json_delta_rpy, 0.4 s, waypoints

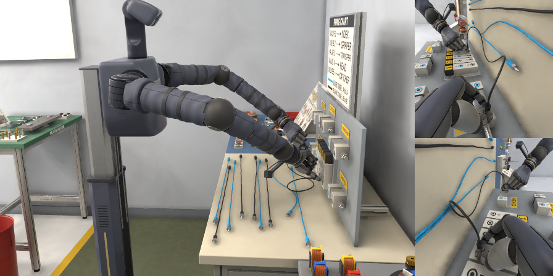R 694 -44 75, 76 5 -64, -6 100 0, 0, tips 17 37 124, 17 57 126, 7 45 63, -10 42 56, -22 42 51. L 697 295 84, 77 -6 -64, 8 100 0, 0, tips 17 -36 124, 17 -57 125, 6 -45 63, -10 -41 56, -22 -41 51. Base. Camera 472 -1475 604, -12 96 -26, 99 11 -3

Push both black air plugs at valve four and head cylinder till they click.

{"right": {"position": {"x": -4.5, "y": -0.9, "z": -2.1}, "rotation": {"roll": 0.2, "pitch": -0.1, "yaw": 0.2}, "thumb": {"thumb_x": 0.8, "thumb_y": 25.7, "thumb_z": -11.2}, "index": {"index_x": 3.3, "index_y": -28.2, "index_z": -14.1}, "middle": {"middle_x": 0.0, "middle_y": -0.7, "middle_z": 0.6}, "ring": {"ring_x": -0.4, "ring_y": -0.4, "ring_z": 0.5}, "little": {"little_x": 0.7, "little_y": -0.8, "little_z": 0.5}}, "left": {"position": {"x": -5.2, "y": -0.5, "z": -1.5}, "rotation": {"roll": -0.2, "pitch": 0.2, "yaw": -0.3}, "thumb": {"thumb_x": 0.9, "thumb_y": -25.7, "thumb_z": -11.0}, "index": {"index_x": 3.5, "index_y": 25.2, "index_z": -12.6}, "middle": {"middle_x": 0.0, "middle_y": -0.2, "middle_z": -0.1}, "ring": {"ring_x": 0.0, "ring_y": -2.0, "ring_z": -1.0}, "little": {"little_x": 0.7, "little_y": 0.8, "little_z": 0.4}}, "base": {"forward": 0.2, "left": 0.0, "turn_left": 0.0}}
